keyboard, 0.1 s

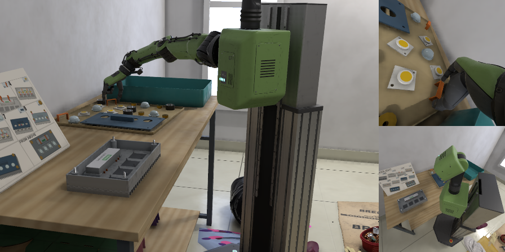R -371 424 1877, -15 98 12, -86 -7 -50, 35, tips 15 12 124, 15 81 126, 6 44 74, -10 40 66. Base. Camera 461, 0 28 96, 100 -2 0

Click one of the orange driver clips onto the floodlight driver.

-
